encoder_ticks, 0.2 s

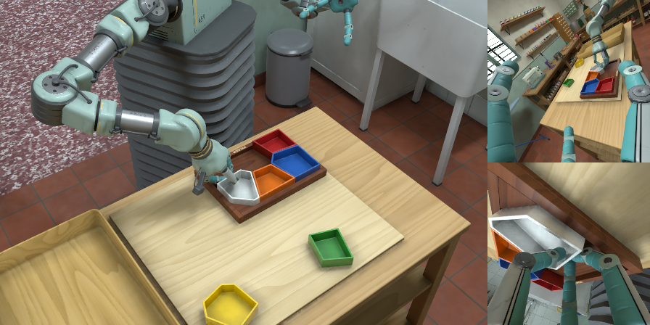R joints 39 89 -59 122 -101 58 31, 363 -364 48, 22 40 -89, -93 36 -7, 6, tips 0 -13 145, 8 7 145, -8 6 145. L joints 34 38 -12 118 -89 75 -153, 439 92 296, 11 -99 -7, -99 -10 -11, 142, tips 0 82 147, 71 -41 147, -71 -41 147. Torso joints 394. Base. Camera 858 -1209 1038, -34 64 -69, 88 47 0
2494,3064,1373,3432,901,2707,2399,6,0,-13,145,8,7,145,-8,6,145,2433,2476,1909,3394,1040,2899,307,142,0,82,147,71,-41,147,-71,-41,147,394,0,0,2048

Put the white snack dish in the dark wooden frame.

2496,3066,1375,3433,903,2711,2398,21,0,-17,146,17,10,146,-18,9,146,2433,2476,1909,3394,1040,2899,307,142,0,82,147,71,-41,147,-71,-41,147,394,0,0,2048
